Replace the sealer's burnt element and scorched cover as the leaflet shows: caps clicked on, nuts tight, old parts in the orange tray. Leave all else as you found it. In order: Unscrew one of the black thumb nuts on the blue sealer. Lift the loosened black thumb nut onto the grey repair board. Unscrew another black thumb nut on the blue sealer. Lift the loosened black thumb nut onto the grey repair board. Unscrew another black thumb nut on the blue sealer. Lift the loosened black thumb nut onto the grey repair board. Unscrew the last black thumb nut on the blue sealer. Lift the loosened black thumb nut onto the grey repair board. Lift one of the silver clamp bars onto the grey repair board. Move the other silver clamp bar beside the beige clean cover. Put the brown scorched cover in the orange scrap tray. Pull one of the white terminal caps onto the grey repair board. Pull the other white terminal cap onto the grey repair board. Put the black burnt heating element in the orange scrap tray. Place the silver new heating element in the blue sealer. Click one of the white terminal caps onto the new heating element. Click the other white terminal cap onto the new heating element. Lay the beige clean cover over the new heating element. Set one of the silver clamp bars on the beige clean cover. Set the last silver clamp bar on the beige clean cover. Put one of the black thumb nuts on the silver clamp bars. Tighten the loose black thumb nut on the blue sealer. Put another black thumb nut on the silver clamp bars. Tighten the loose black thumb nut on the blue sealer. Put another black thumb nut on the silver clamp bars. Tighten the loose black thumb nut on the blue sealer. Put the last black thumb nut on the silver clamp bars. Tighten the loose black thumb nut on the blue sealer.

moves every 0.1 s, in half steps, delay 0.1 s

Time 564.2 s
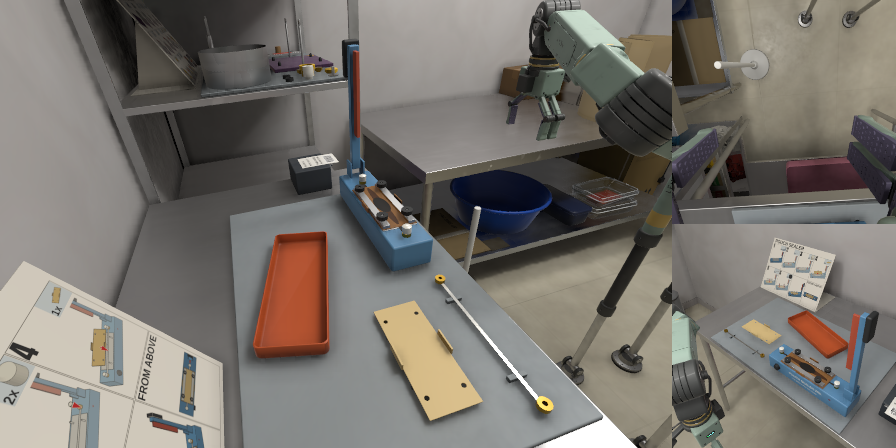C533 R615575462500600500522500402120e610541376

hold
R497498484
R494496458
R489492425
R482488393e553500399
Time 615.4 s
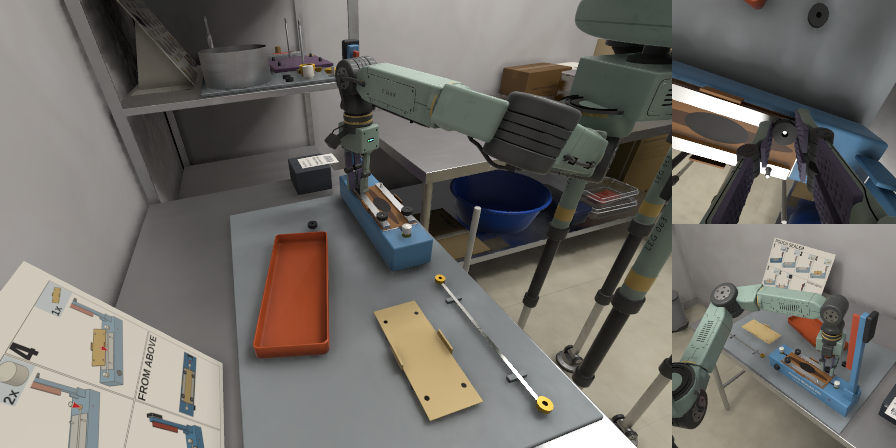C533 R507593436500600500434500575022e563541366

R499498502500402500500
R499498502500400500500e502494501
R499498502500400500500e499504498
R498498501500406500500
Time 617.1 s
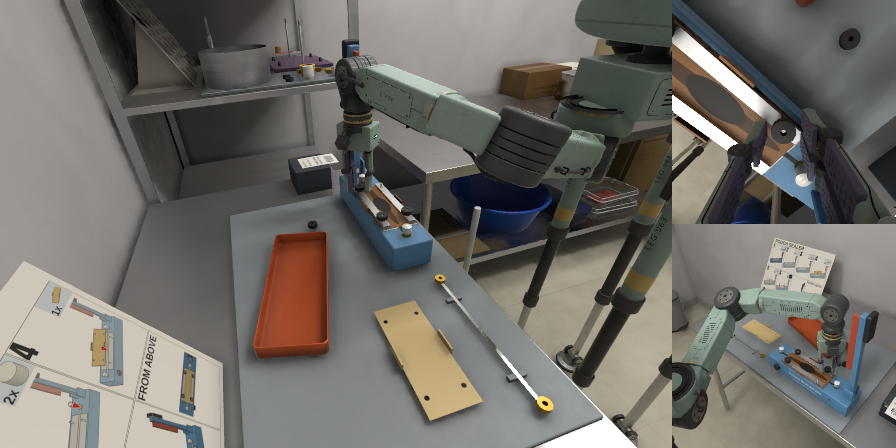C533 R507593437500600500420500559034e561547366

R500500500500610500500e498504501
R500500500500612500500
R500500500500612500500e502496499
R500500500500612500500e502494499
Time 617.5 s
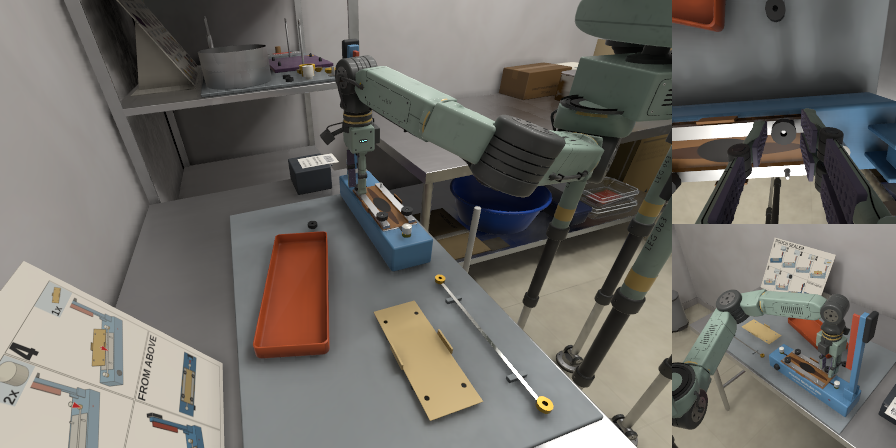C533 R507593437500600500489500599034e560550366

R499500498500610500500
R500500500500614500500e498504501
R500502500500604500466e504494499
R502498499500570500500
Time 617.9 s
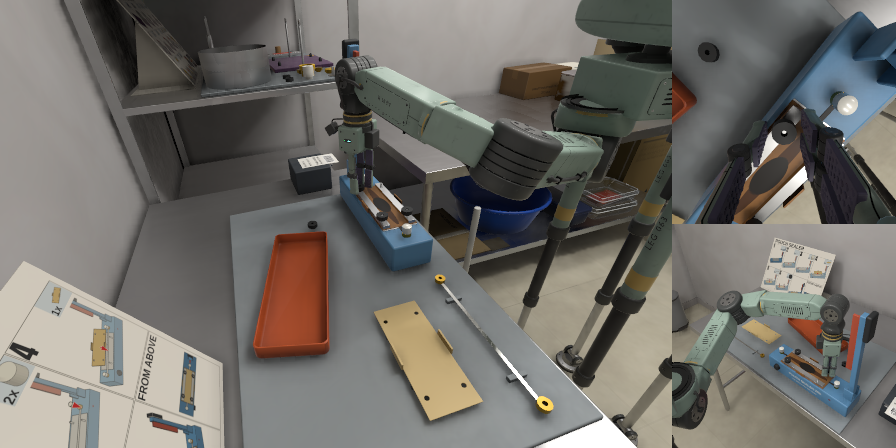C533 R507593437500600500566500575034e560551366

R500500500500522500500
R498500501500466500500
R501500502500424500500
R501500502500406500500
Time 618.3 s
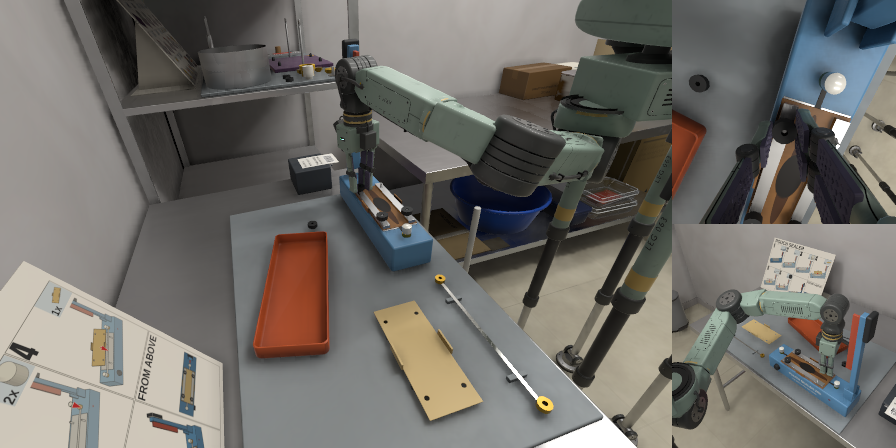C533 R507593436500600500579500561023e560549366

R501500502500400500500
R500500500500400500500
R500500500500402500500
R501500502500400500500e504490501
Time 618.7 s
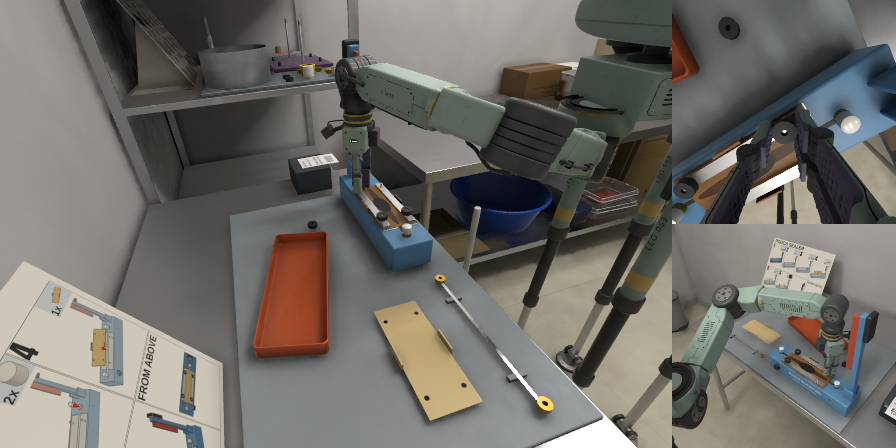C533 R507593436500600500520500598023e563543366

R501500502500402500500e500502500
R499500502500400500500e500500500
R498502501500400500500e498506499
R498502501500400500500
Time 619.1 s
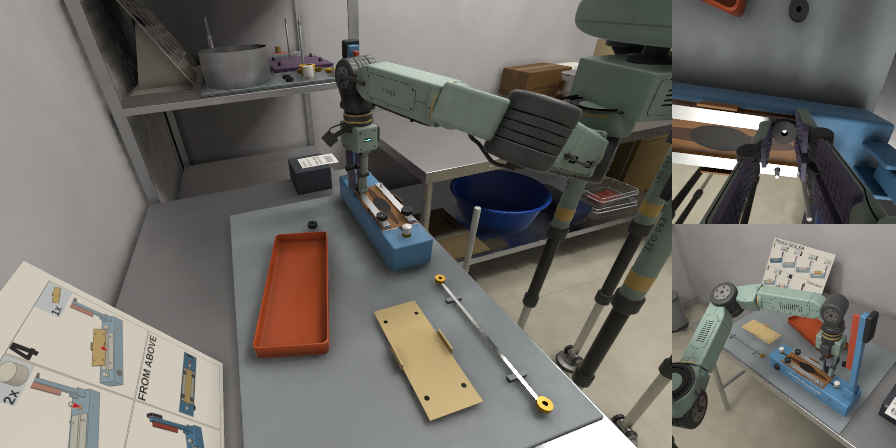C533 R507593436500600500450500586022e563541366

R498502501500402500500e500500500
R498502501500400500500e496506501
R498502501500402500500
R498502501500402500500
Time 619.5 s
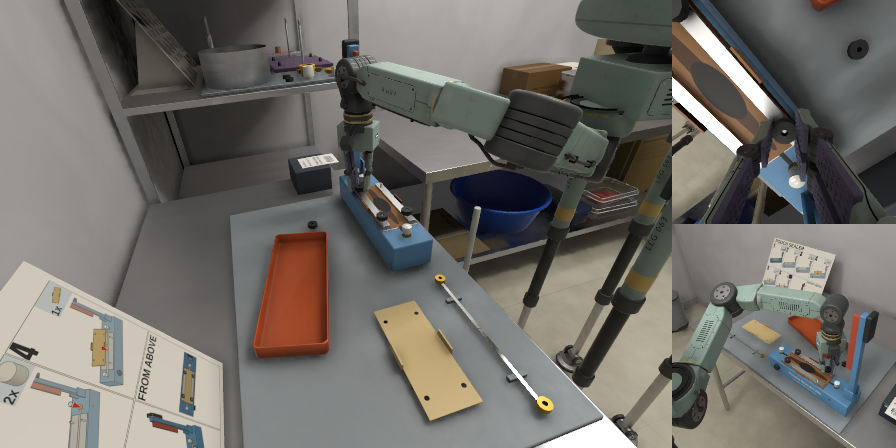C533 R507593436500600500405500530022e563542366

R498502501500414500512
R498502501500486500500e498500501
R498502501500566500500
R500500500500606500500
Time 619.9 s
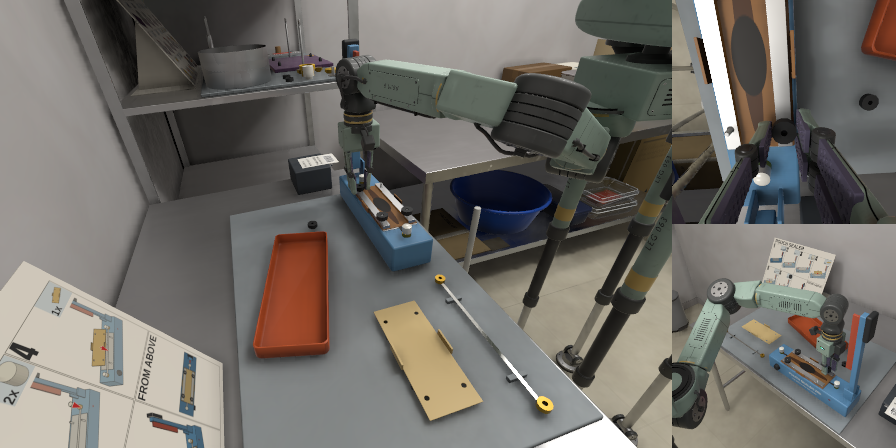C533 R507593437500600500400500491031e564540367

R500500500498612501500
R500500500498612501500
R500500500500612500500e485538498
R500500500500612500500
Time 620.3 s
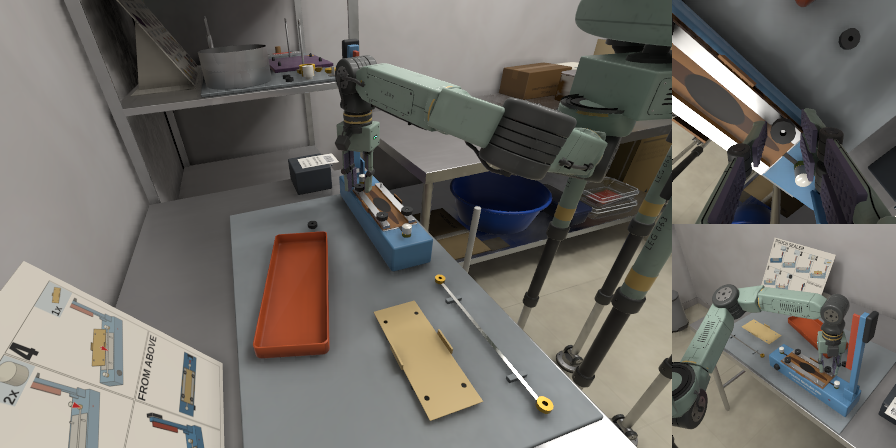C533 R507593437500600500419500559035e562545366

R500500500500612500500
R500500500500612500500e498504501
R500500500500612500500
R501500498500612500500
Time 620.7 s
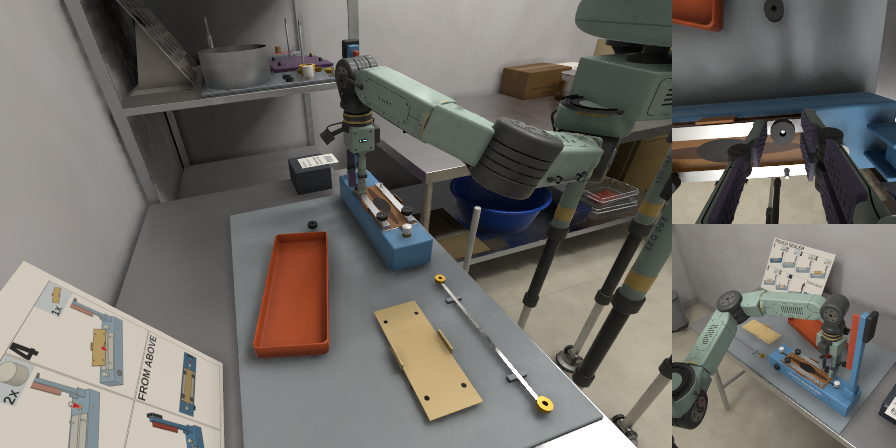C533 R507593437500600500489500599035e560550366

R500502500500612500500e502496499
R500500500500612500500
R500498500500606500466e498504501
R500502500500566500500
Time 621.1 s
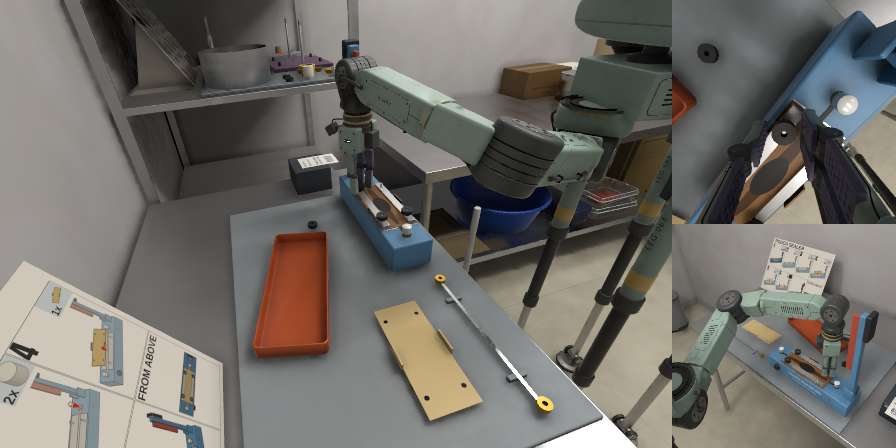C533 R507593436500600500567500575035e560551366

R500500500500520500500e504488501
R500498500500466500500
R500498500500424500500
R500498500500404500500
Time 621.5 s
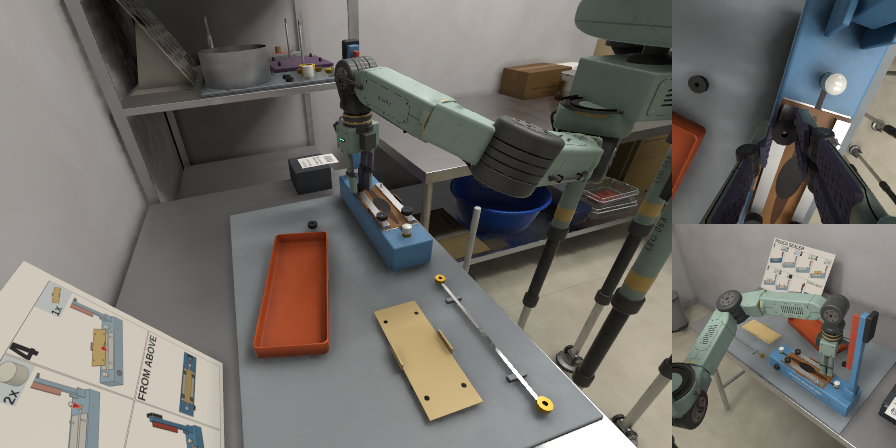C533 R507593436500600500579500561023e560549366

R501498502500400500500
R501498502500402500500
R501498502500400500500
R501498502500400500500e507480502
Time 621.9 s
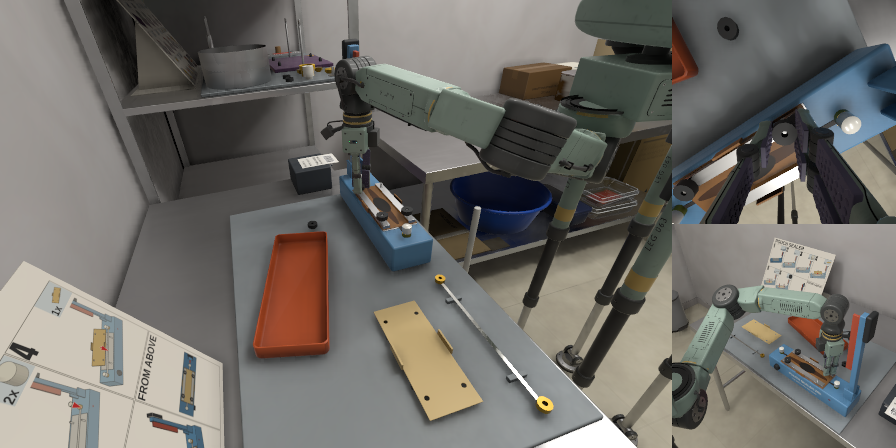C533 R507593436500600500520500598022e563543366

R501496502500400500500e499502498
R501496502500402500500e496508499
R501494502500398500500
R501494502500400500500e499500502
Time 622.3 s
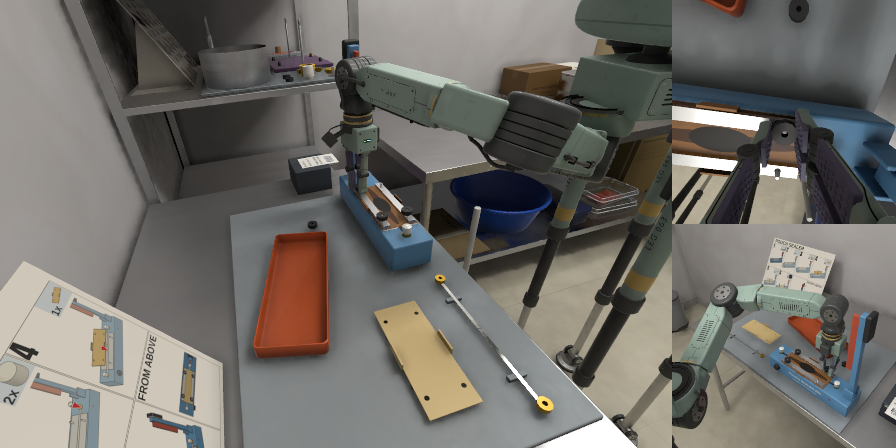C533 R507593436500600500441500581022e564541366

R499494502500402500500e497502503
R499492502500400500500e499494504
R501494502500402500500e498500501
R500498500500400500500
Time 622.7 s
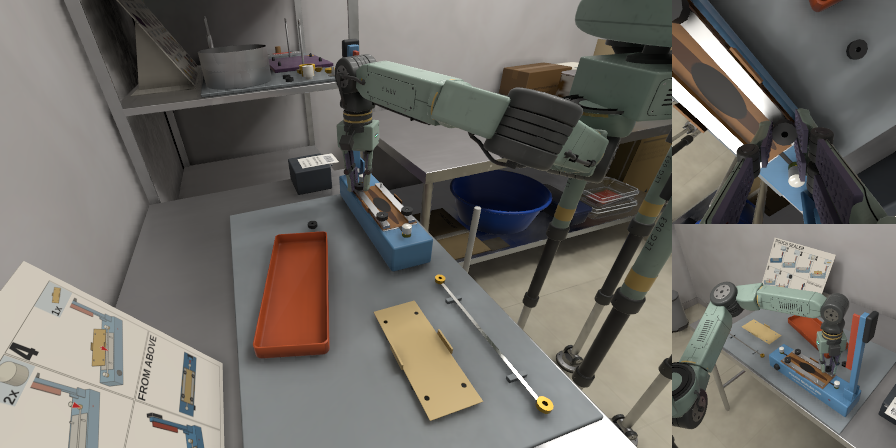C533 R507592436500600500405500530022e563540367

R500500500500408500500
R500498500500442500500
R500498500500480500500
hold
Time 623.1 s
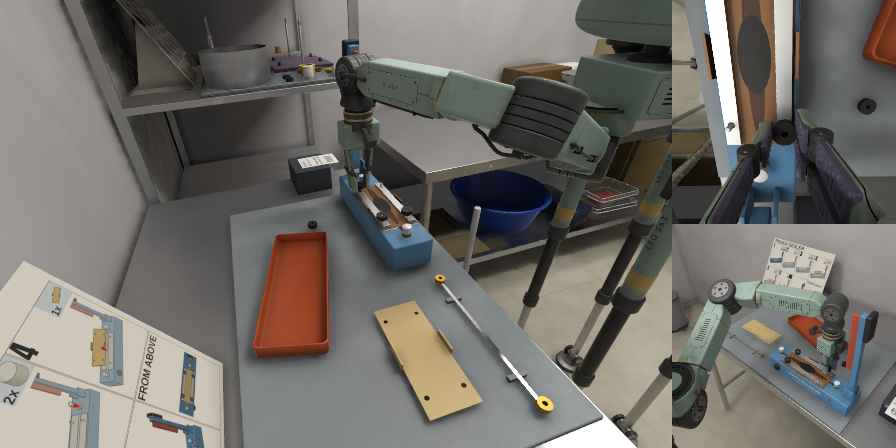C533 R507592437500600500405500470022e565537367

hold
R498490501500508500500e496506501
R494480500500518500500
R480478502500542500500
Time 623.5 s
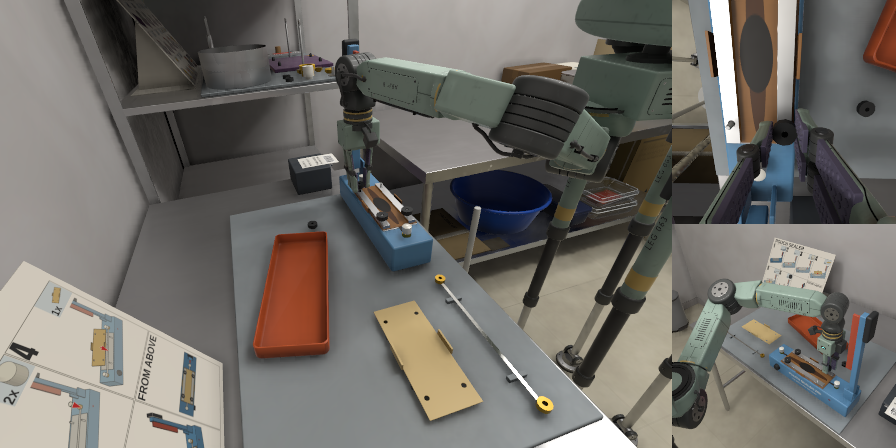C533 R507591437500600500404500471022e564538367

R462482505500566500500
R444488508500584500500
R431492507500594500500
R428496509501600502500
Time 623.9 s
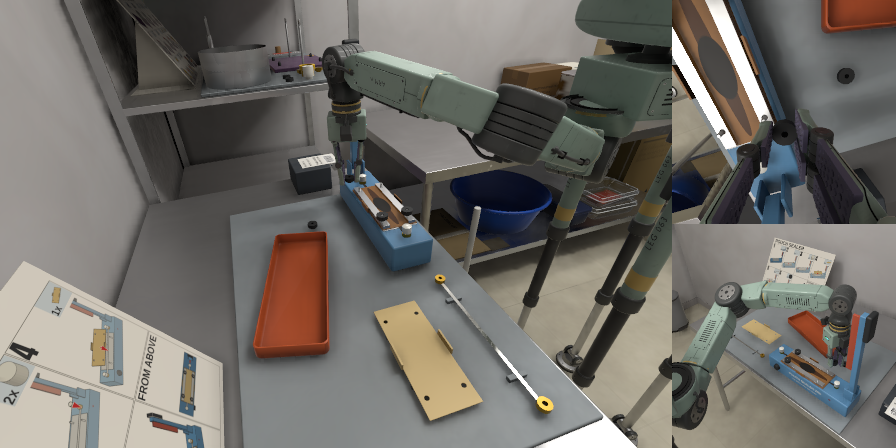C533 R499587437501600500401500514022e559541371

R426502509499602502500
R429512508499602502500
R438520508499602502500
R449530504501602502500
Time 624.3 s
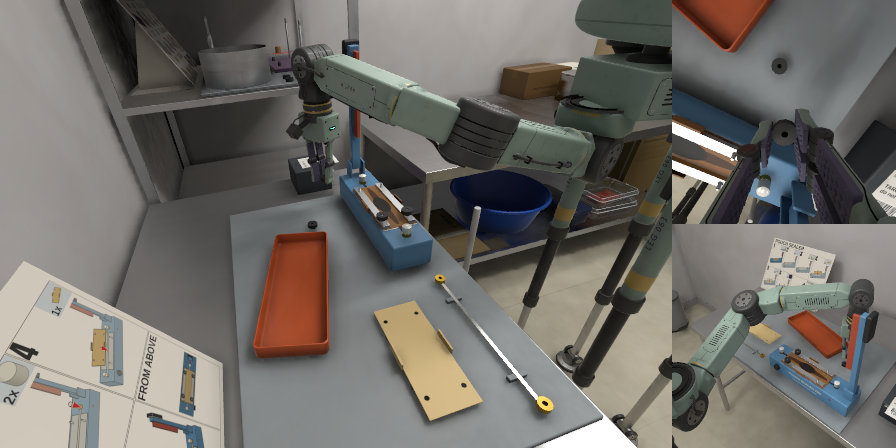C533 R484587439501600500437501577022e550547382

R457538504501602502500
R466550504501600502500
R474556503501602502500
R484560501501596502500
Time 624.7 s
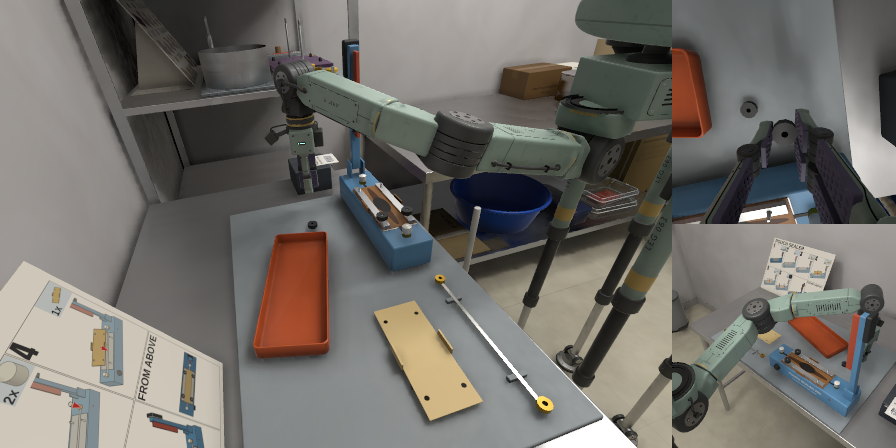C533 R475595440501600500505500600022e545553388

R492558500501584502500
R496550501501568502500
R498538501500550500500
R500532500500530500500
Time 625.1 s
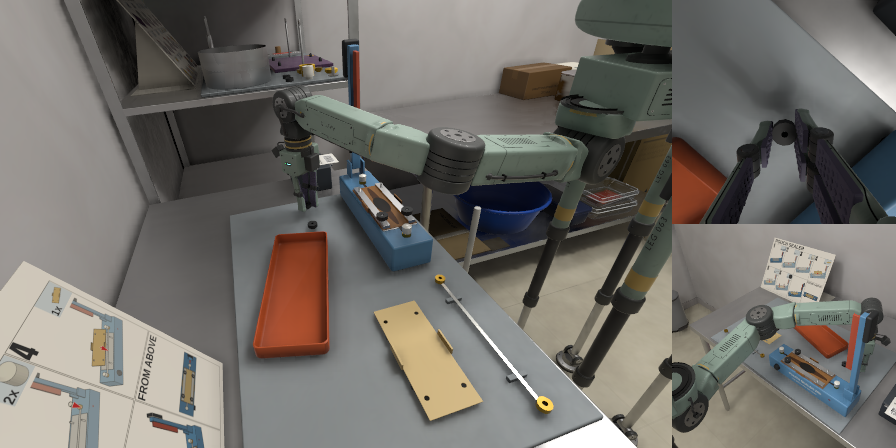C533 R472608440500600500566500575022e544561387

R500528500
R500516500500502500500
R500506500500500500514
hold
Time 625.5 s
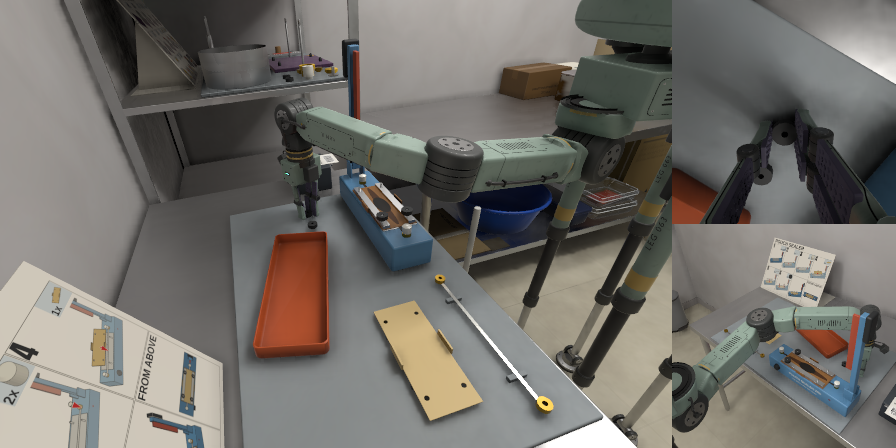C533 R472613440500600500573500569022e543563386

hold
hold
hold
hold
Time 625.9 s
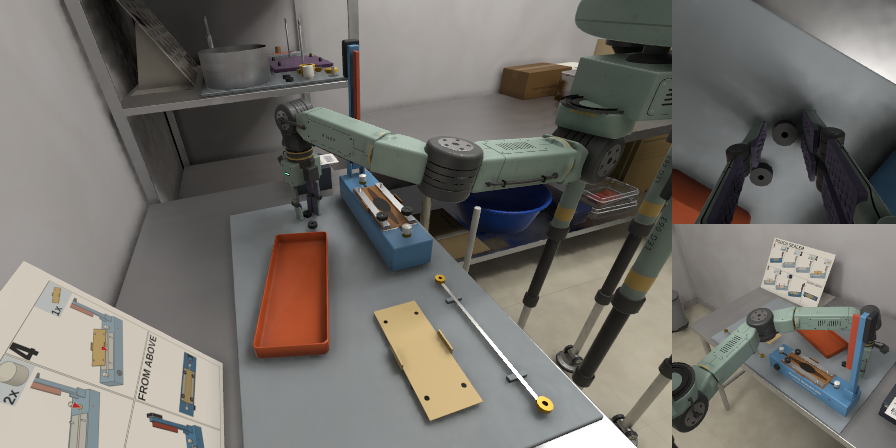C533 R472613441500600500573500569036e543563386

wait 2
R500480500500510500500
R501456498500526500500
R505432496500552500500
R512422490500576500500
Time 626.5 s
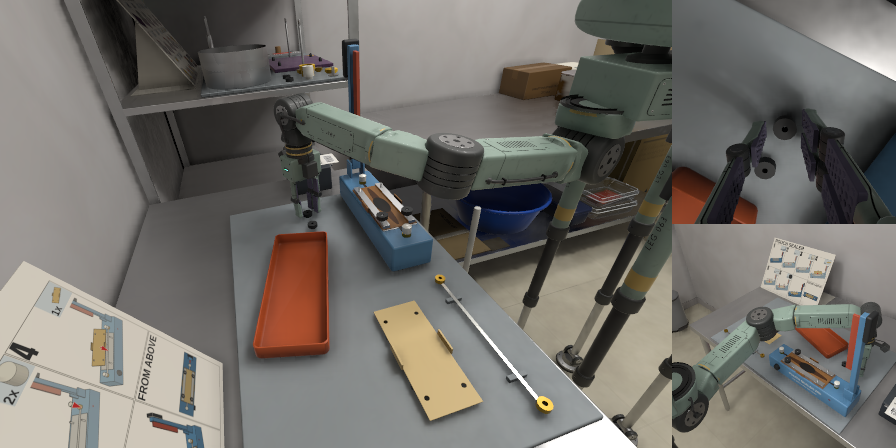C533 R472609440500600500578500562036e544561387

R520422484500592500500e514458490
R528428475500598500500e521454479
R537442470500598500500
R545450462499600498500
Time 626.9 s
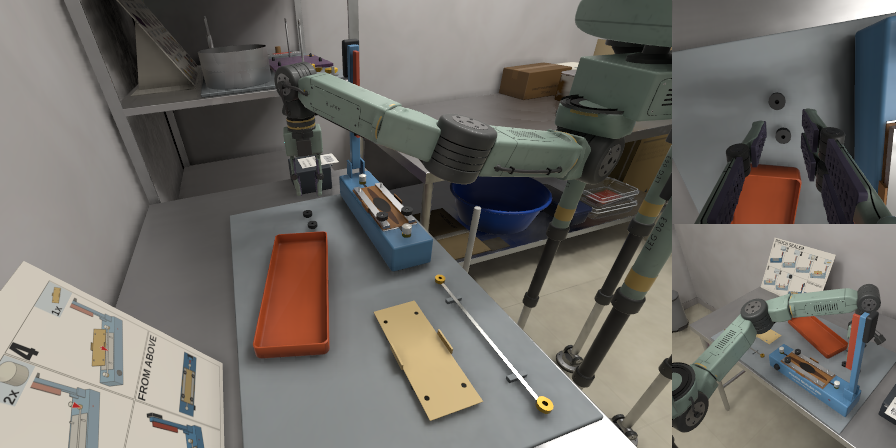C533 R477591436499600500600501495036e548551382

R556462455499600498500e541470447
R564472448499600498500e550476435
R570482440499598498500e555492430
R575494436499598498500e566492427
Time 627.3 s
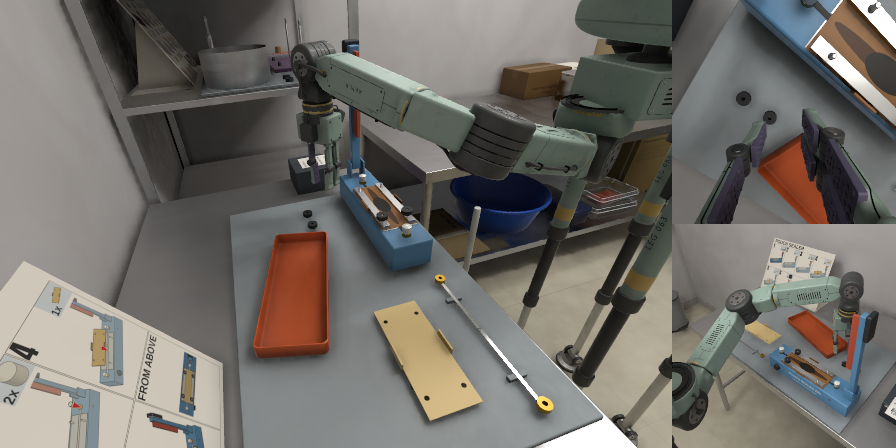C533 R490583426499600500571500430036e558547369

R582500432499600498500e575498422
R584500432499600498500e581494427
R579506433501596498500e577504434
R571508442501588498500
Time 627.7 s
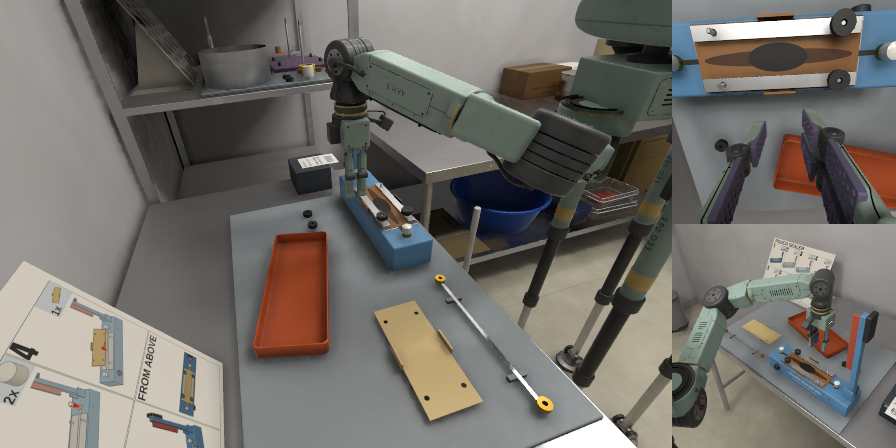C533 R504583414499600500515500401036e571546357

R554512455499572498500e547522461
R539516468499556498500e543500475
R518520484499534498500e526494488
R508520493499518498500
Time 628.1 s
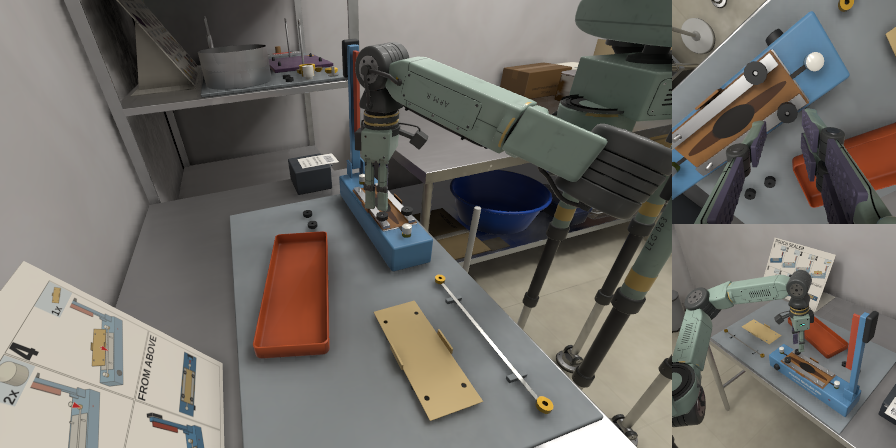C533 R516585404499600500461500408036e583549347

R501514498
hold
hold
hold
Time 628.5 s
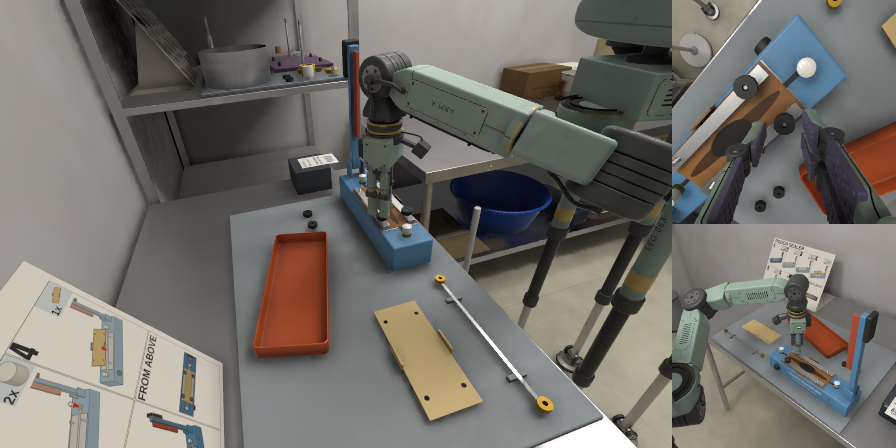C533 R517588403500600500454500411036e584549346

R498512501
R498522501
R498526501
R498522501
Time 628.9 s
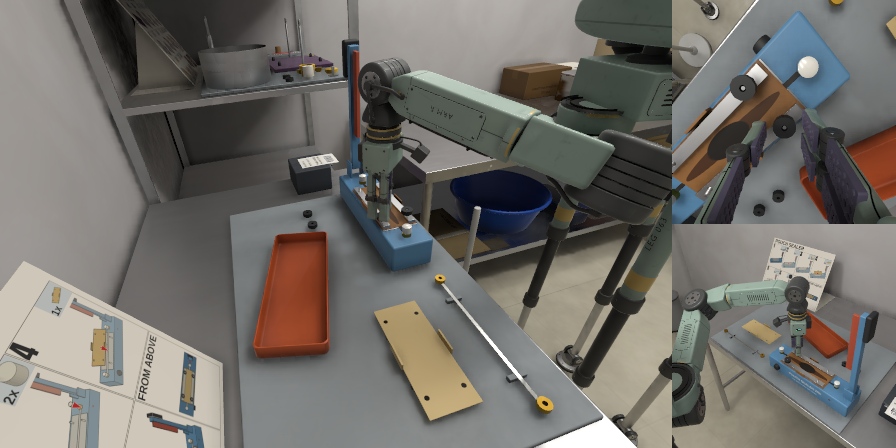C533 R517591403500600500454500411036e584550346

R500514500
R500506500
hold
hold
R500500500500500500464
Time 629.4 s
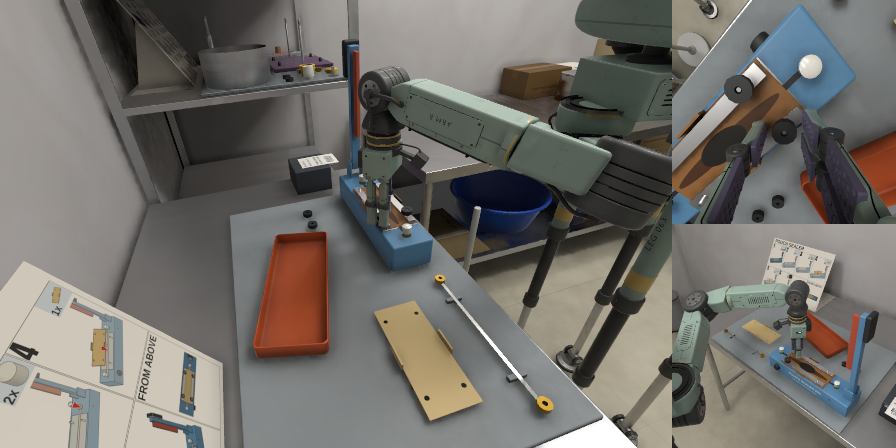C533 R517594403500600500454500411036e584552346

hold
hold
hold
hold
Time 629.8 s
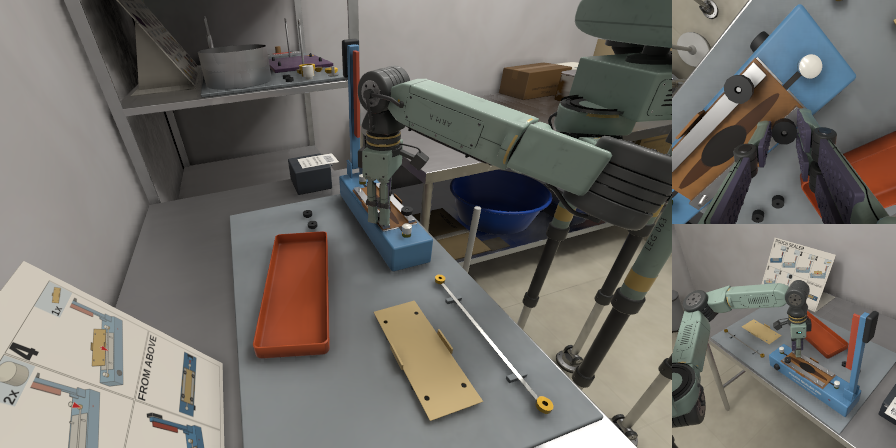C533 R517594403500600500454500411024e584552346

hold
hold
hold
hold
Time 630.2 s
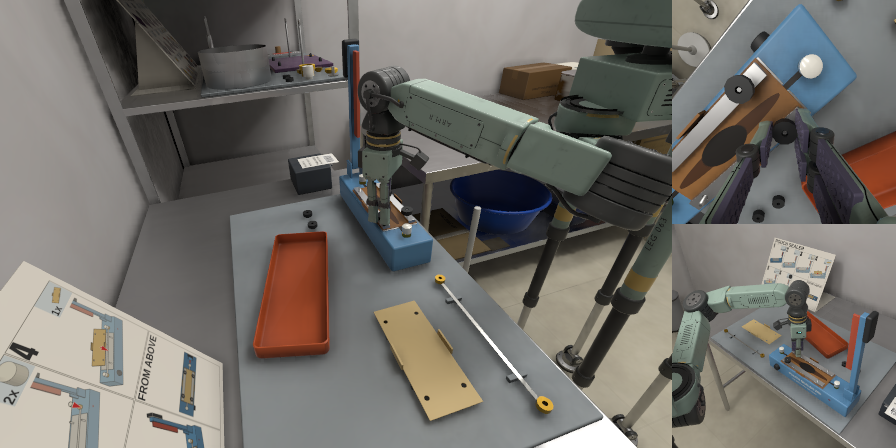C533 R517594403500600500454500411023e584552346

hold
hold
R499500498500454500500
R499500498500410500500
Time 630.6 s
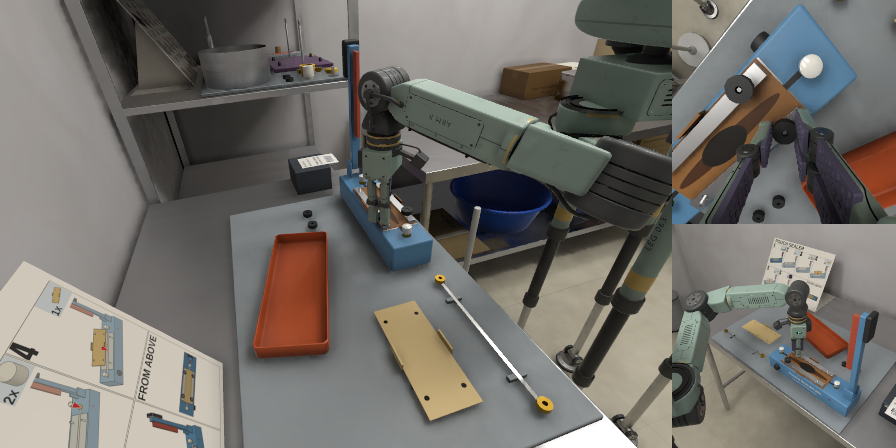C533 R517594403500600500454500411022e584552346

R499500498500390500500
R499500498500390500500
R500500500500388500500e515454510
R500500500500388500500e513462509
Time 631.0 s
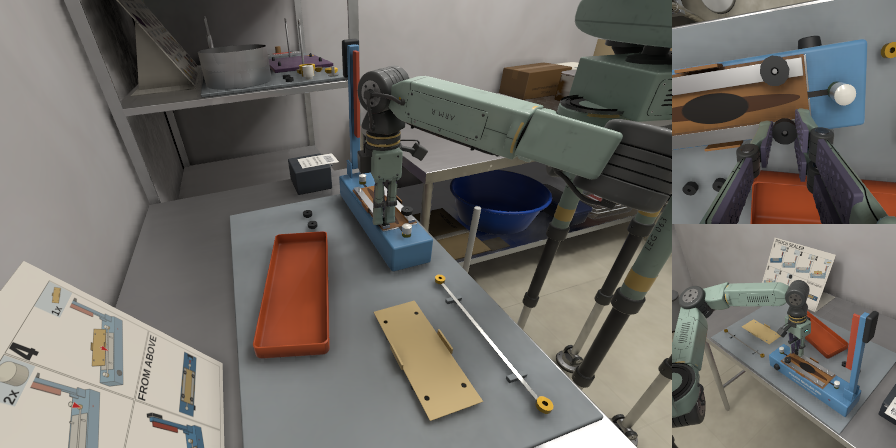C533 R517594403500600500524500403022e586546347

R500500500500390500500e503488503
R502500499500388500500e501496502
R502500499500388500500e498506499
R502500499500388500500e498502501
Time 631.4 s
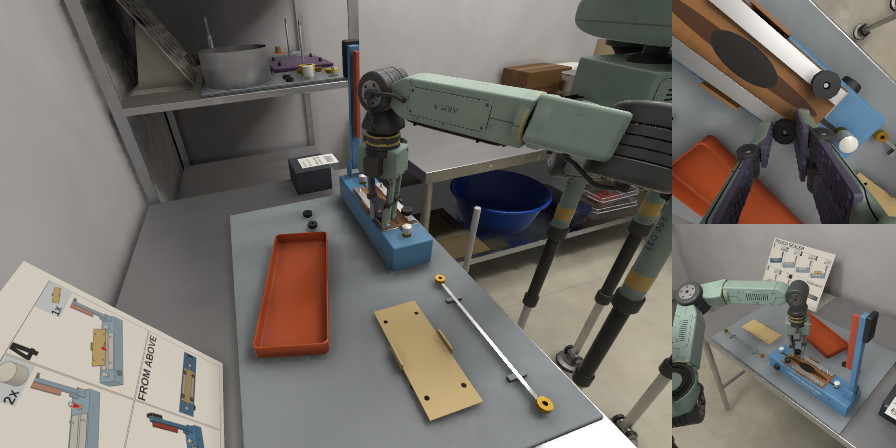C533 R517594403500600500587500451022e588541348

R500500500500390500500e498506499
R501500502500390500500
R501502502500390500500e500500500
R501502502500390500500e500500500
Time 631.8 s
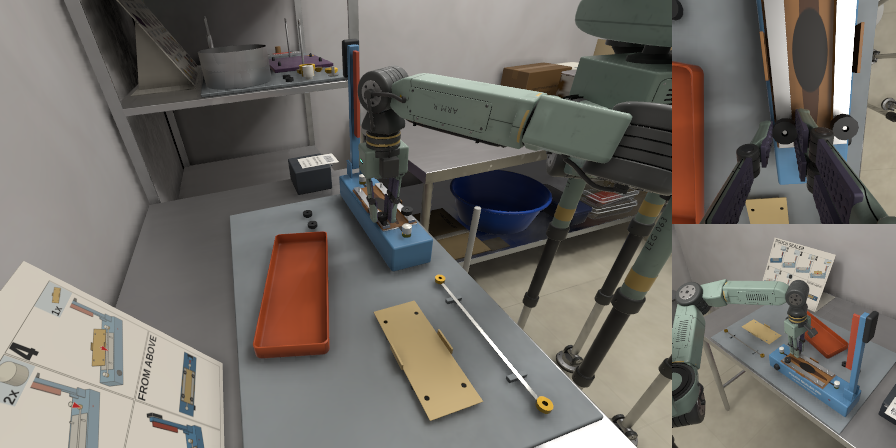C533 R517594403500600500592500540022e588541348

R501502502500390500500e498506499
R501502502500390500500e500500500
R499502502500392500500e497510497
R499502502500388500500
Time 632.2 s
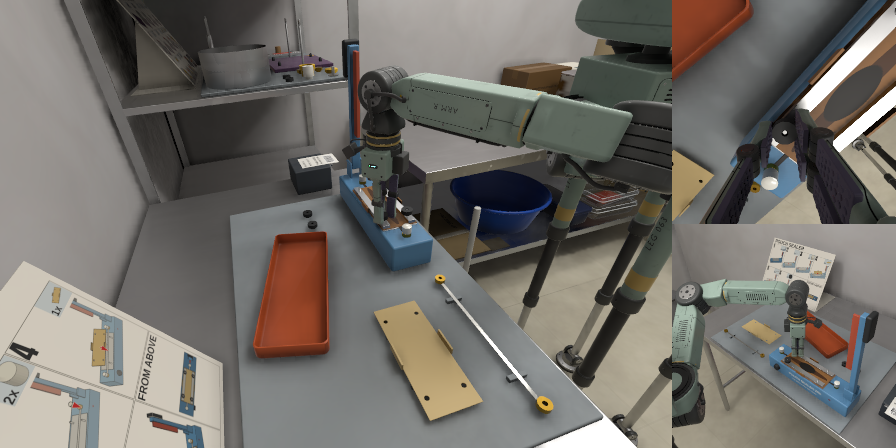C533 R517594403500600500544500590022e588541348

R499502502500388500500e500498500
R499502502500388500500e500500500
R499502502500390500500e498506499
R499502502500388500500e498502501
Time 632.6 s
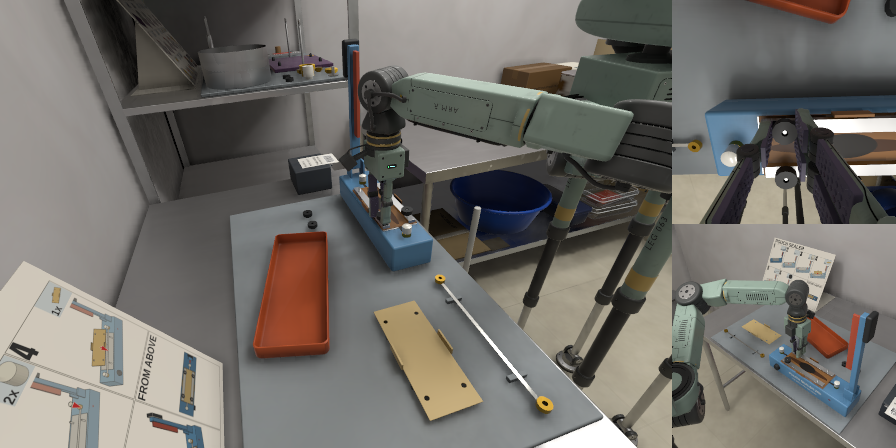C533 R517594403500600500465500594022e588541348

R498502501500390500500e498506499
R498502501500388500500e498502501
R498502501500390500500e501494502
R498502501500390500500e497498503
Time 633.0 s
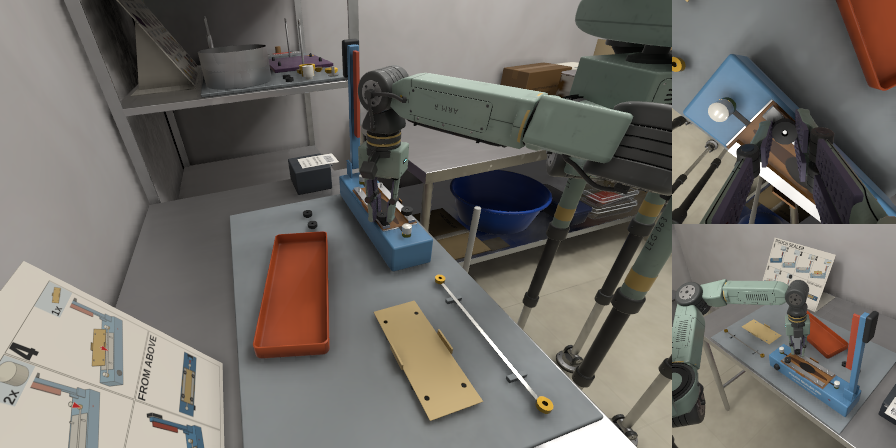C533 R517593403500600500407500538022e588542347

R498502501500390500500
R498502501500406500512e505478509
R498502499500478500500
R498502499500560500500
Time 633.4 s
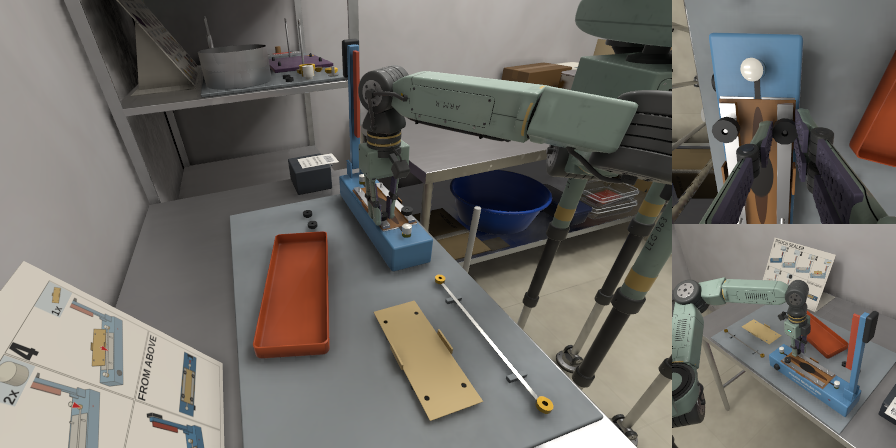C533 R517594403500600500407500462024e589539348

R500500500500602500500
R501500502500610500500
R500500500498610501500e483542492
R500500500498608501500
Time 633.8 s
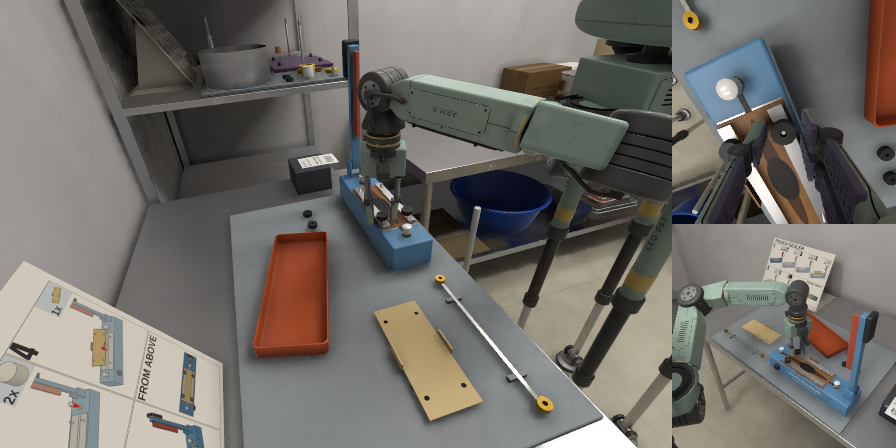C533 R517594403500600501402500520034e587545347

R500500500500608500500
R500500500500608500500e498502501
R500500500500610500500
R500500500500608500500e502490501
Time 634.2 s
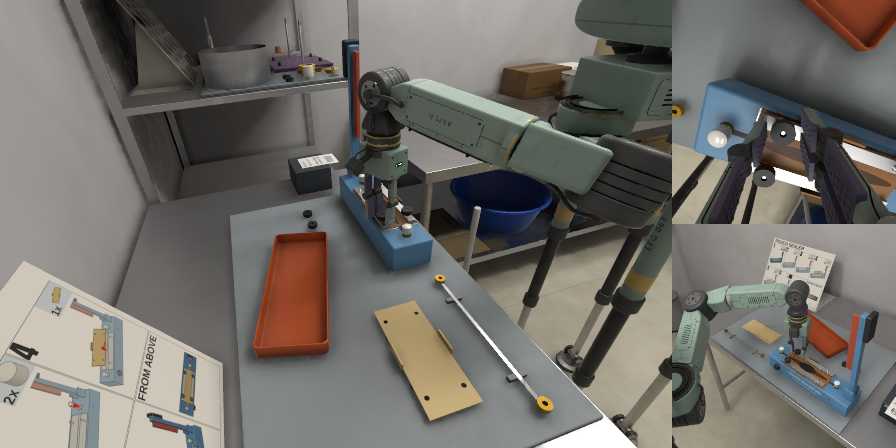C533 R517594403500600500447500585035e585551346

R500502500500608500500
R500500500500606500500e499506498
R500500500500608500500e502494501
R500500500500608500500
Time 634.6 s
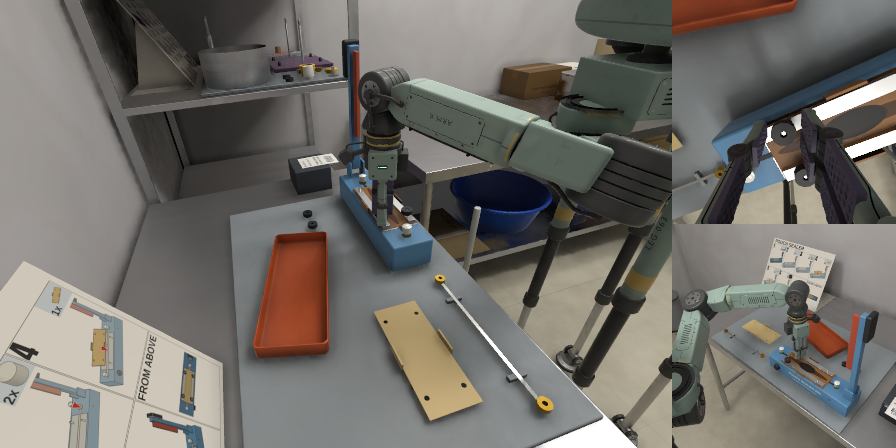C533 R517594403500600500523500597034e584551346

R500500500500608500500e502492501
R500500500500608500500
R500498500500608500500e498506499
R500500500500610500500e500500500
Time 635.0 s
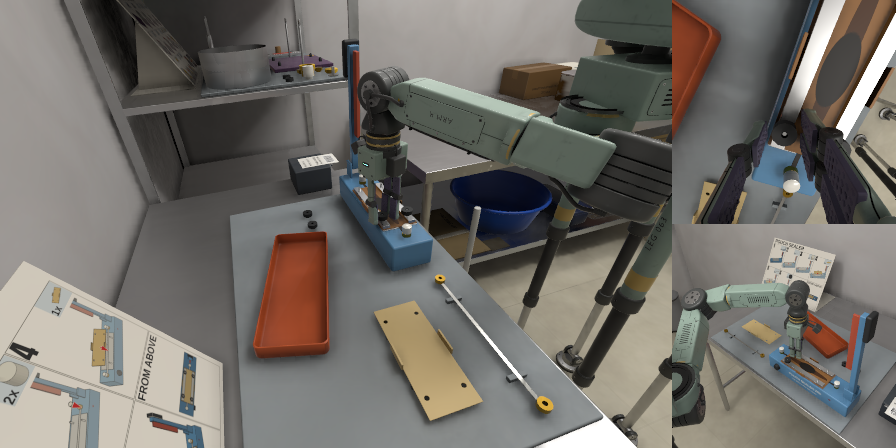C533 R517594403500600500586500551034e585550346

R500500500500610500500
R500500500500608500500e502492501
R500502500500608500500e502494501
R500500500500608500500e498504501
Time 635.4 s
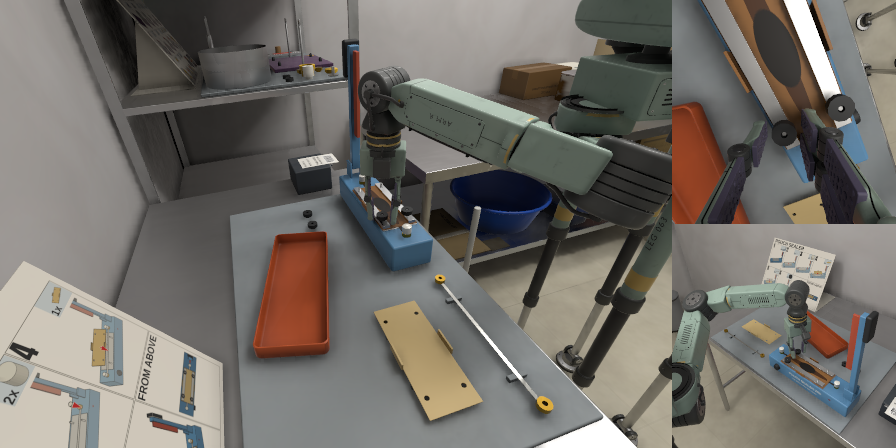C533 R517594403500600500596500473035e585551346

R500500500500608500500e500500500
R500500500500600500466
R500500500500568500500
R500500500500520500500
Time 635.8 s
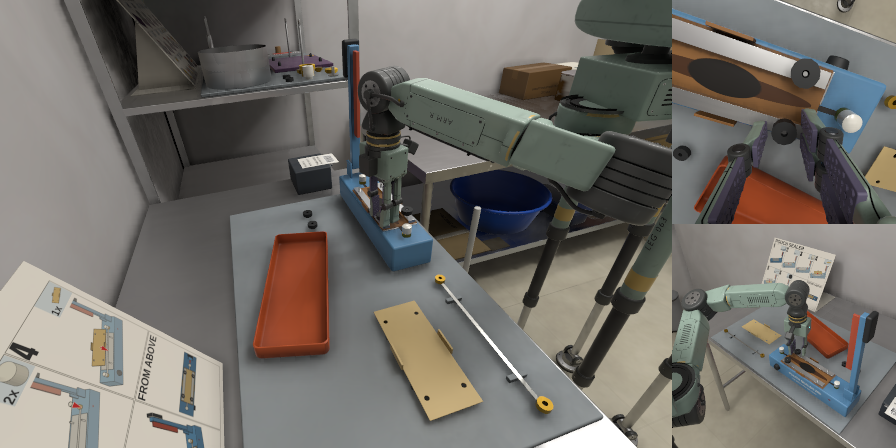C533 R517594403500600500543500410031e584552346

R500500500500462500500
R500500500500416500500e512466505
R500500500499396498500
R500500500499392498500
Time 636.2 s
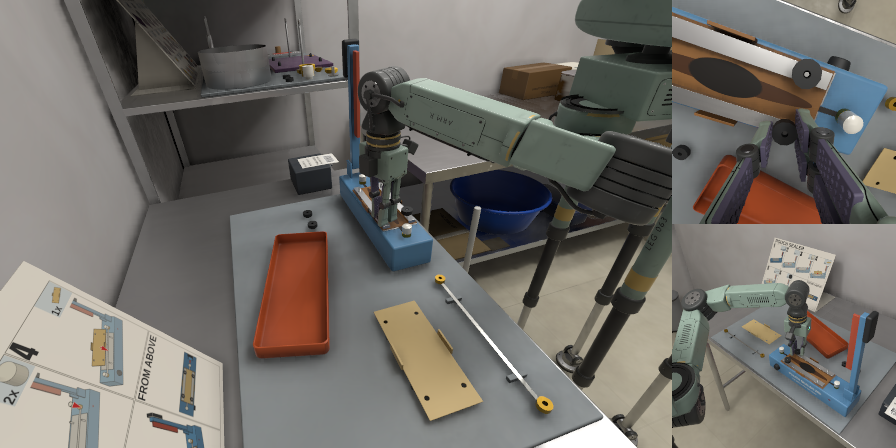C533 R517594403500600500565500424023e585549346

R500500500500390500500
R500500500500392500500e506478507
R501500502500390500500e503490503
R501500502500392500500e502494501
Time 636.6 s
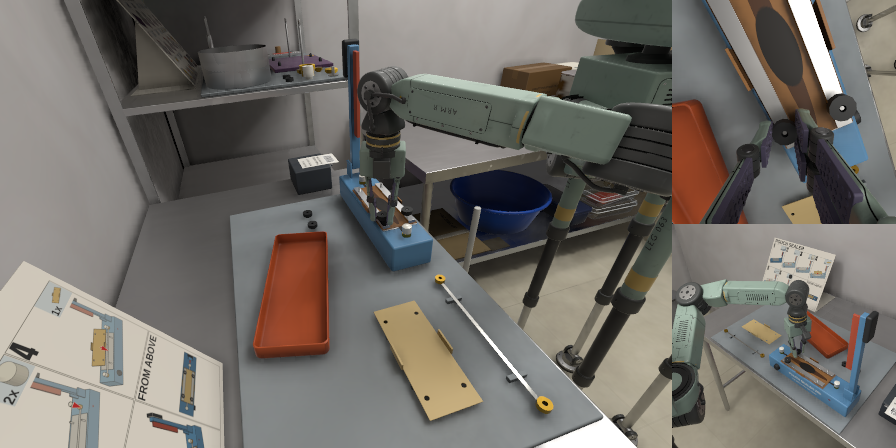C533 R517594403500600500600500494022e588542347

R501500502500392500500e498500501
R501500502500390500500e499496502
R501500502500392500500e498506499
R501500502500394500500e498502501
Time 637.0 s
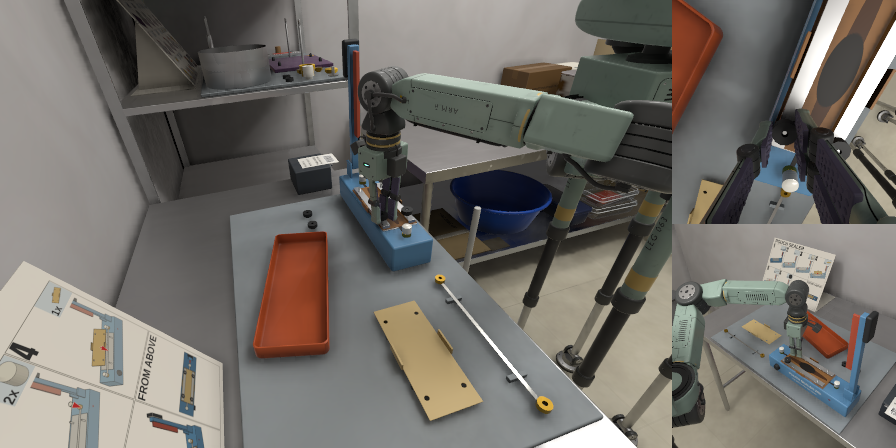C533 R517594403500600500573500569022e588541348

R499500502500392500500e496506499
R499500502500390500500
R499500502500390500500e498502501
R499500502500392500500e498502501
